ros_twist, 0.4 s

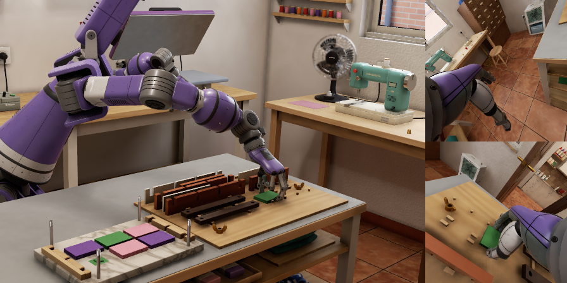R 668 -370 24, 0 0 -100, 66 -76 0, 48, tips 15 14 124, 24 77 125, 6 77 125, -10 40 63. L 455 302 121, 0 0 -100, -100 0 0, 96, tips 15 12 123, 21 -106 124, 4 -106 125, -13 -107 122. Base. Camera 296 -2047 654, 11 96 -27, 99 -10 4

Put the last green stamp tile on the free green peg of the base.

right_twist: {linear: {x: 0.000, y: -0.001, z: 0.069}, angular: {x: 0.00, y: 0.00, z: 0.00}}
right_gripper: {position: 0.032}
right_thumb: {thumb_x: 0.000, thumb_y: 0.002, thumb_z: 0.000}
right_index: {index_x: 0.000, index_y: -0.002, index_z: 0.000}
right_middle: {middle_x: 0.000, middle_y: 0.000, middle_z: 0.000}
right_ring: {ring_x: 0.000, ring_y: 0.000, ring_z: -0.008}
left_twist: {linear: {x: 0.000, y: 0.000, z: 0.000}, angular: {x: 0.00, y: 0.00, z: 0.00}}
left_gripper: {position: 0.096}
left_thumb: {thumb_x: 0.000, thumb_y: 0.000, thumb_z: 0.000}
left_index: {index_x: 0.000, index_y: 0.000, index_z: 0.000}
left_middle: {middle_x: 0.000, middle_y: 0.000, middle_z: 0.000}
left_ring: {ring_x: 0.000, ring_y: 0.000, ring_z: 0.000}
cmd_vel: {linear: {x: 0.000, y: 0.000}, angular: {z: 0.000}}
